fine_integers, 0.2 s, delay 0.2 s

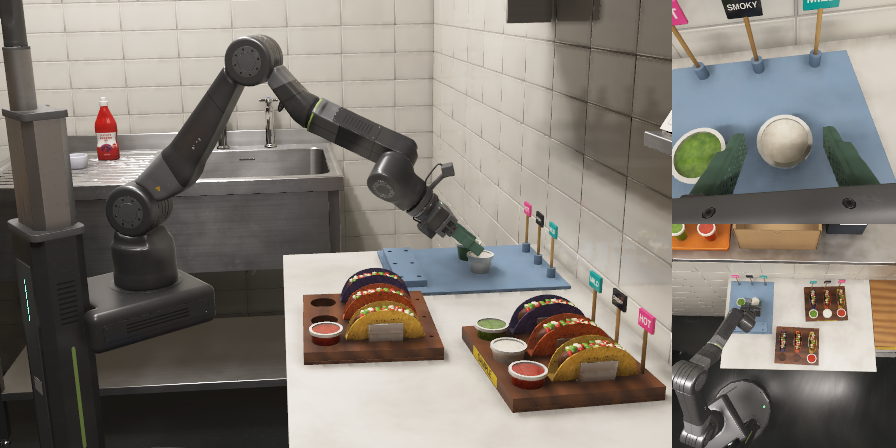R 511 -595 68, 61 -46 -64, -60 -80 0, 67. Base. Camera -702 -1663 561, 60 75 -27, 78 -63 -2
51090,-59512,6849,24946,-8246,11611,6743,0,0,0

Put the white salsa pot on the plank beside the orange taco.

51696,-59982,5573,24975,-8280,11632,6743,-4,-5,0
